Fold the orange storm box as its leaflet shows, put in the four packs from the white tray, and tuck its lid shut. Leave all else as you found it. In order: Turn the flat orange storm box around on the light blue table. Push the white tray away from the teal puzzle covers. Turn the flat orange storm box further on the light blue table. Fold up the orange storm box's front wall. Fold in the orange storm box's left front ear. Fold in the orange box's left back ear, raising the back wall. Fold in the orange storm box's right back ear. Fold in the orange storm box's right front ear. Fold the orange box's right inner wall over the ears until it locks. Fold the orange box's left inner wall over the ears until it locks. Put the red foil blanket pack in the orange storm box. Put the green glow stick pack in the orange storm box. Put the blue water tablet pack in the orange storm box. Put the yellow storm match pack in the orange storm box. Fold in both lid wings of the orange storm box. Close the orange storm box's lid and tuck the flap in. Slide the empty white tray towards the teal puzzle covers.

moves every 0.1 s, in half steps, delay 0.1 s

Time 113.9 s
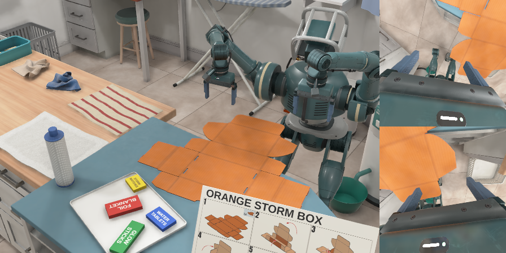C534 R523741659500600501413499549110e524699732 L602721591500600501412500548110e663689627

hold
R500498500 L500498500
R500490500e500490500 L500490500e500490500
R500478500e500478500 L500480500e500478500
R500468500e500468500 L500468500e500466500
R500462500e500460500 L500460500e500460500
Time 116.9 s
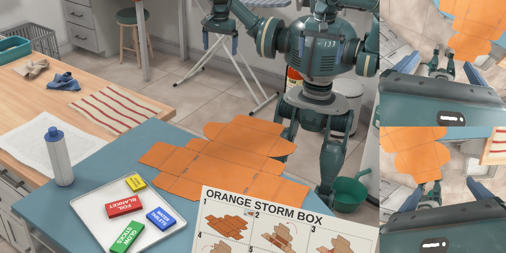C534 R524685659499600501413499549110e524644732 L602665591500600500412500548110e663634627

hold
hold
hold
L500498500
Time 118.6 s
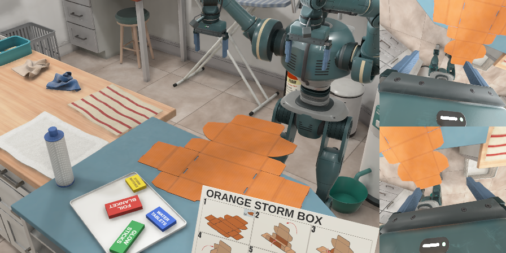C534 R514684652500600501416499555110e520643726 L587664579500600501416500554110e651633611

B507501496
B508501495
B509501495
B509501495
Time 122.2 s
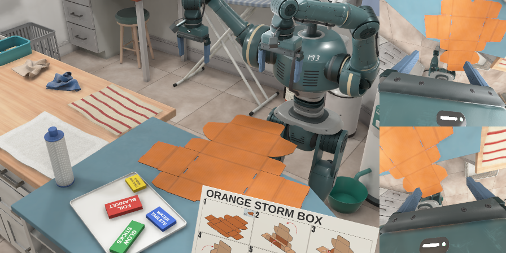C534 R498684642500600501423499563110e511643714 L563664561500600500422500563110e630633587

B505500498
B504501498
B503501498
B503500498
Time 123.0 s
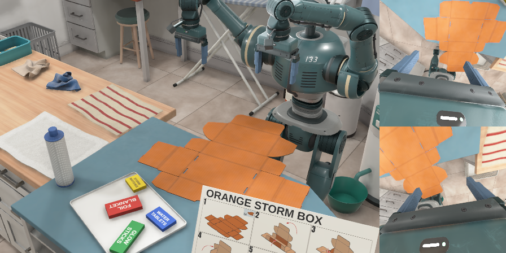C534 R496684641500600501423499564110e510643713 L560664560501600500423500564110e627633585

hold
hold
hold
R498498504
R492496508497502501500
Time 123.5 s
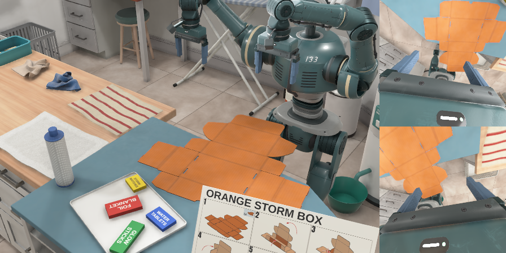C534 R496684641500600501423499564110e510643713 L560664560500600500423500564110e627633585

R485496515496506500500
R477494523493510501500
R471492531491512501500
R466492538490514502500
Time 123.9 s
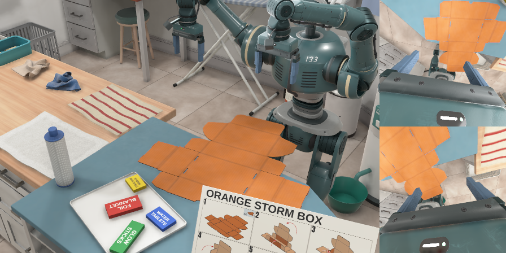C534 R493683645499600497426501568110e510644717 L560664560500600500423500564110e627633585

R462492544488516502500
R459494550487516501500e499534554
R457500556483518499500e499544558
R456506557481520498500e495556559
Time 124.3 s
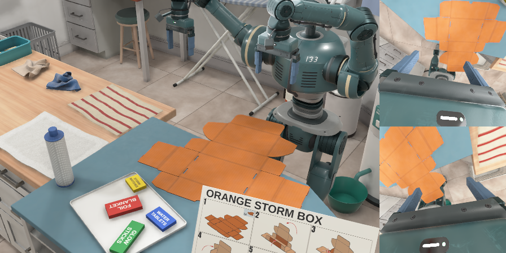C534 R484681655498599488435508575110e509651727 L560664560500600500423500564110e627633584

R454514557482520497500e492566555
R456522553481518494500e490574550
R459532546481516494500e486582542
R462540538480514491500e483594534
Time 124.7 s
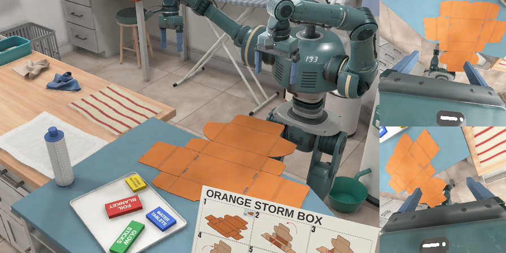C534 R475685666498596473446522581110e507664739 L560664560500600500423500564110e627633585

R466546525480512491500e481594520
R469552506481510490500
R477552488481506490500
R484552467481502490500e467602471
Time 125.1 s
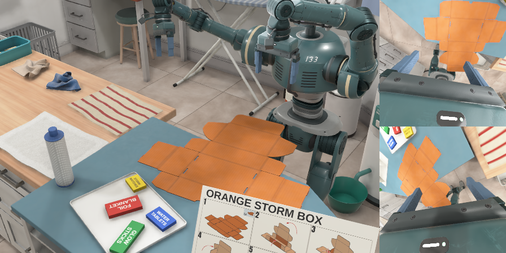C534 R468695670502591459455537581110e503685743 L560664560500600500423500564110e627633585

R490550446482496490500e467590455
R498542428486492492500e466582438
R508534405487488495500e462574416
R517526388489486495500e465560405
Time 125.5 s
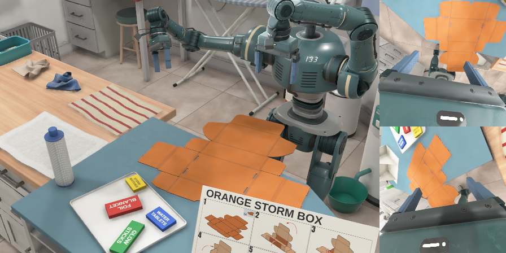C534 R467704657510585448455550574110e496705734 L560664560500600500423500564110e627633585

R529522375494484498500
R540520371501482503500
R545520378507482505500e479504402
R544522391510484507500e485490413
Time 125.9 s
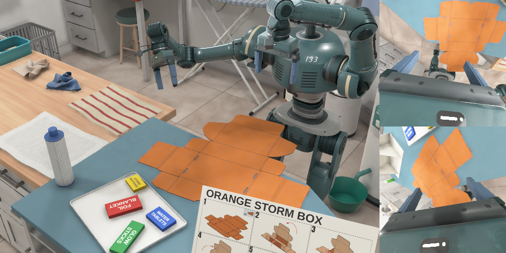C534 R474709631517584448446552567110e489714712 L560664560501600500423500564110e627633585

R543524405512488507500e489482424
R540524415515490511500e492474431
R539522423516490513500e496474438
R538520431515490515500e499472441
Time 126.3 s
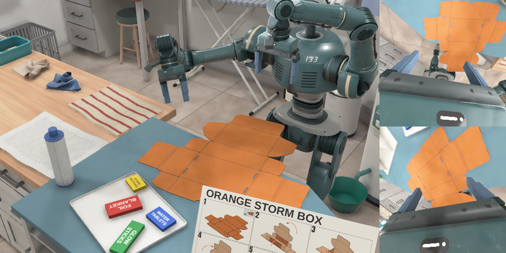C534 R482714611515590459437541566110e486711694 L560664560501600500423500564110e627633585

R534518441514492517500e501468446
R530514450514494519500e502464453
R526512454511494520500e504464454
R521510461511494520500e506466461
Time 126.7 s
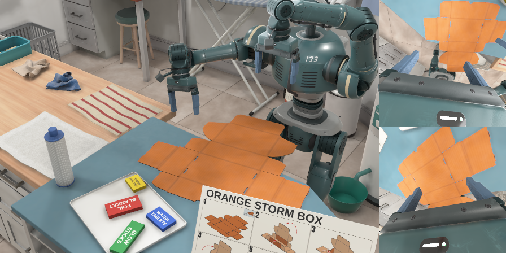C534 R489718599505595470429525566110e486704682 L560664560500600500423500564110e627632585

R517508466509496519500e507468464
R514506471507496518500e505472467
R509506478506496516500e508474471
R505502483507498514500e508476477
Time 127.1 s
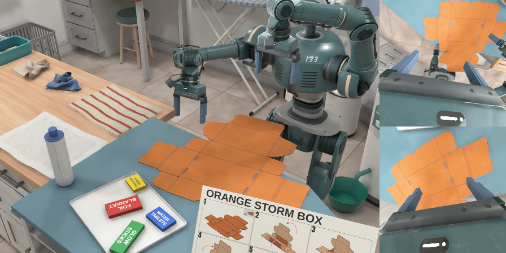C534 R493719592493597476424510565110e488697674 L560664560500600500423500564110e627633585

R506502485505498513500e507478479
R505502489504498510500e505484489
R503500493501500507500e503488493
hold
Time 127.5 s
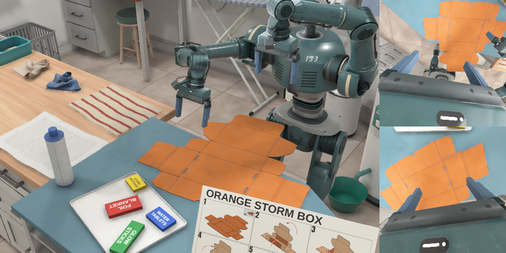C534 R494720589484597480423501564110e489692670 L561664560500600500423500563110e627632584

hold
hold
R499512491500500500460 L502532501499486502460e522504483
R499524482502500501460 L506564502500472504460e540508467
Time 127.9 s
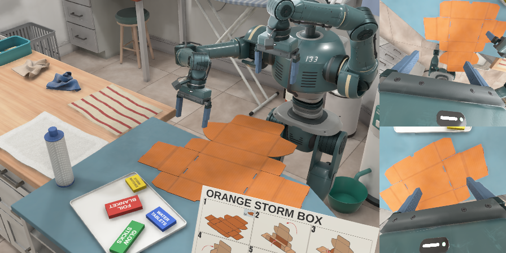C534 R494720589484597480423500564110e489692670 L560664560500600500422500563110e627632584

R498534473502500501460 L508582501500464504460e547514457
R498538469500500500460 L506584501500462504460e541520454
R498542469500500500460 L505586504499462506460e535526454
R499542467500500500460 L505584504499462506460e532530455
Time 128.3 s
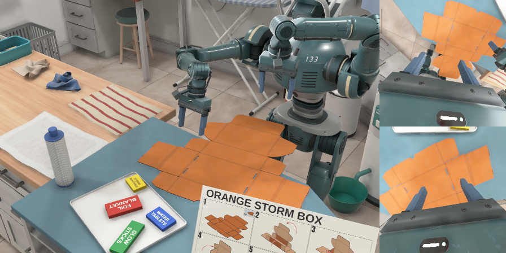C534 R493727583483597480423500564078e491694666 L562682560497600499409498541076e636635576

R499542467500500500460 L507584503499462506460e525528461
R497542466500500500460 L506584502499462506460e519518476
R497542466500500500460 L506584502500462504460e514516482
R497544466500500500460 L506584502500460504460e510522476
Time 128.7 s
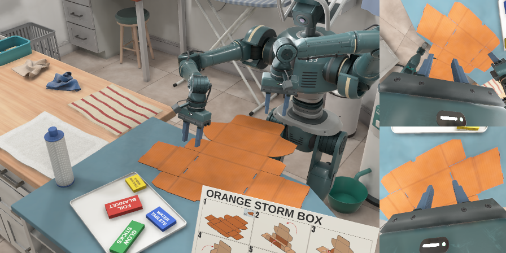C534 R493736576484597481423500564042e493698660 L563700561493600497401494514040e641640569

R500542465498498499463 L506584502500462504464e507526473
R499544467 L507586503499462506500e506530470
R496544468499500502500 L507586503499462506500e503530473
R497542466 L505584504499460506500e498534473
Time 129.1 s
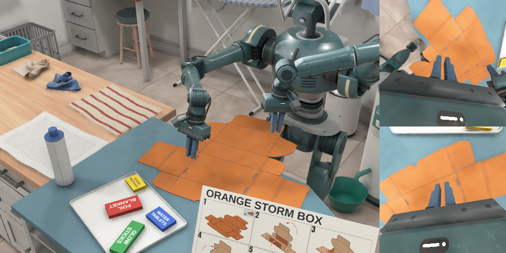C534 R492745569484597480423500564006e496701655 L564718562491599495401490486004e643646564

R500542465 L506584502500462504500e493534475
R499542467500500500500 L506584502500462504500e492540473
R499542467 L506584502499462506500e491546470
R499544467 L506584502499462506500e488546473
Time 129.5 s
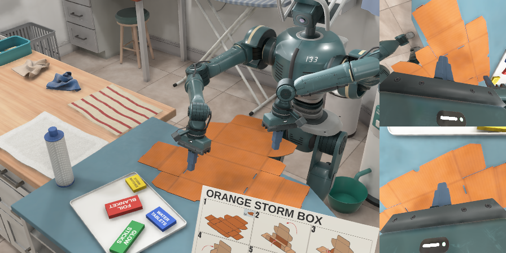C534 R492754562483597481423500564000e501705648 L566736563489599492410487460000e641653558

R498542469 L506584502499462506500e484546476
R497540471 L507586505499460506500e481548479
R499538478 L507584505499460506500e482556477
R500538485 L506584502500464504500e479560478
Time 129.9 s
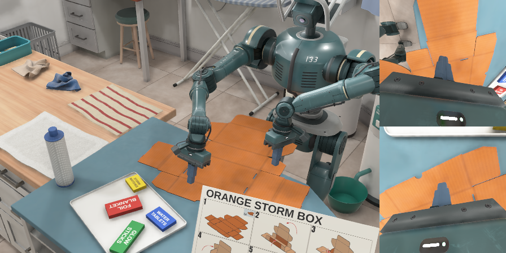C534 R491763555484597481423500564000e507708641 L567754564488598488425483436000e638663553

R499532491 L504578502498474504500e483564480
R500530496 L502570501499484502500e487558484
R500528500 L500552500e491542490
R499528502 L499534497
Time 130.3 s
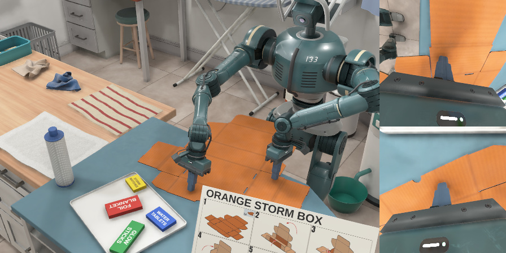C534 R491768554483597480423500564000e511711639 L568770564488598485437481425000e635676548

R497530507 L497520486
R495532513 L495520470
R492530525 L493520445
R490532535 L492520423
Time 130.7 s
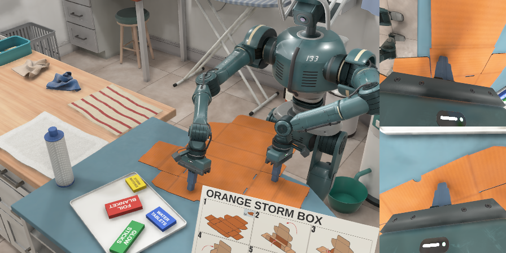C534 R491768554482596478423501564000e510711640 L568770562488598486437481425000e635678548

R492532544 L486522409
R495530552 L482522405
R502530557 L475522411
R508530562 L468522412e480520500
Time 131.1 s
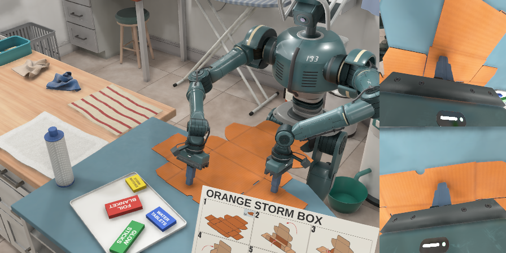C534 R490768563482596477423501564000e503713648 L564770547488598487437482425000e637681547

R520530571 L460520409e466522503
R529530575 L455520416
R533530566 L457520432
R531528555 L463520449
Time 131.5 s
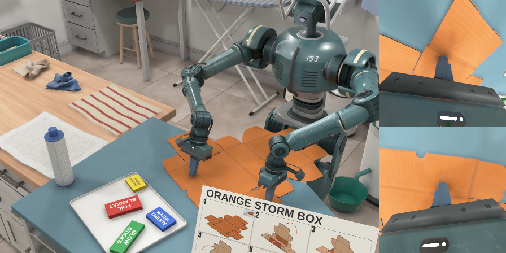C534 R494769575482595477423501564000e495713660 L557770532488598487437482425000e631685547

R519528536 L476520470
hold
hold
hold
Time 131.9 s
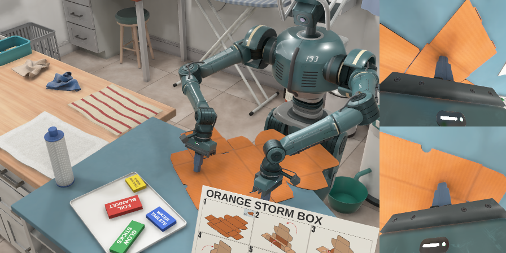C534 R497769580482596478423501564000e493714665 L553770528488598486437482425000e627687548

R508528517 L491520490
R520528526 L484520487
R536528539 L473522482
R553528549 L464522478
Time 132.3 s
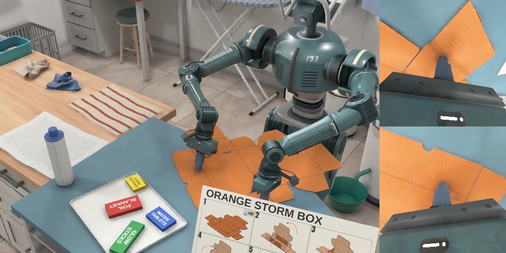C534 R499769582482596478423500564000e492714666 L551770526488598485437481425000e626688548

R564528553 L456524481
R571526554 L452524486
R577526550 L452524495
R579526544 L454524502
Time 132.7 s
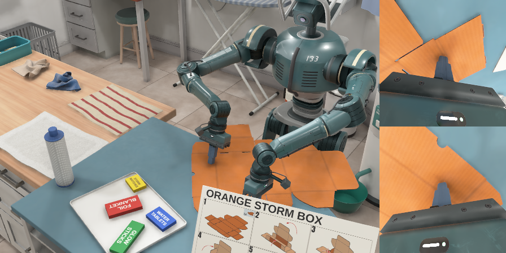C534 R513769592482596478423500564000e491715671 L544770523489598485437481425000e618691551

R584526542 L452524510
R582526537 L454524515
R573526529 L457524519
R560526523 L464524519
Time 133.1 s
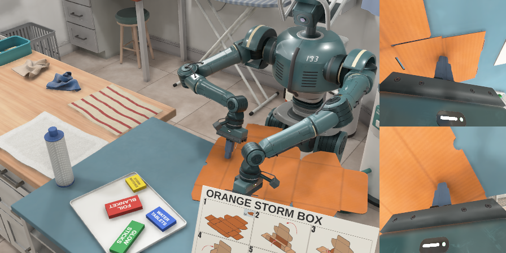C534 R529769599482596478423500564000e492717670 L536770524489598484437481425000e610694555

R537526516 L476524516
hold
hold
L493522506
L493522506504500502500
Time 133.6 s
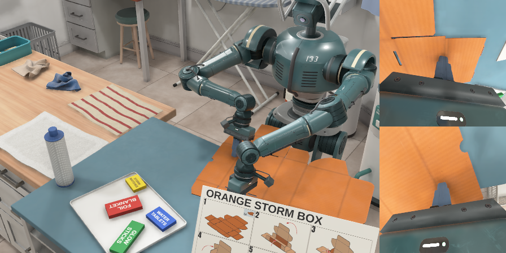C534 R534769601481596479423500564000e493718667 L532771526489598484437480425000e606695558

R508522506 L493518506
R507502503 L498498506
R504482495 L506476507
R492474468501500498500 L531468509
R483476443497500501500 L560472512
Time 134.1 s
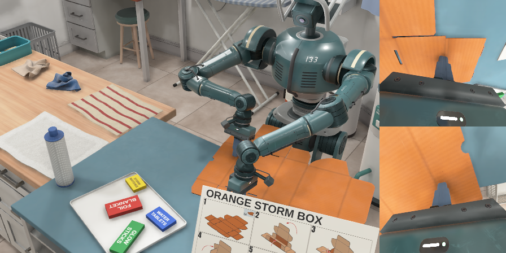C534 R535768601483597480423500564000e493717667 L533769527489598485437481425000e608694557

R476488418497500503500 L585490514e586454462
R471498405497500503500 L598498515e592454467
R472500397497500503500 L604500520e599462472
R477500397496500505500 L607500524
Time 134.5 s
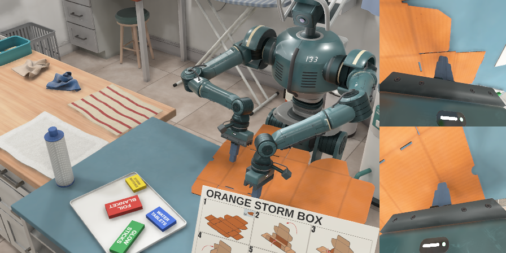C534 R530765585482596479423500564000e497715658 L548765530488598485437481425000e624684549

R484500395494500504500 L605502529
R488500395494500504500 L601502532e598492489
R493500395494500504500 L599500538e598506494
R497500394 L598500541e600512499
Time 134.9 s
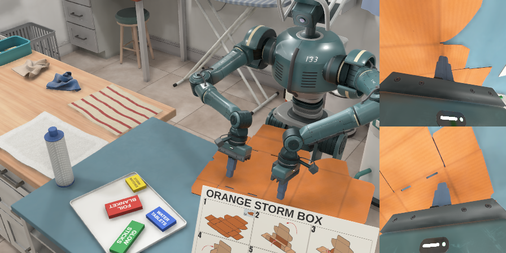C534 R526765563480595476423499564000e506713644 L570765536487598485437481425000e646680546

R499502400495498502500 L590502543e596522504
R499506410494498504500 L581506539e581522508
R498522438 L557522529e551520507
R499534467 L532536516
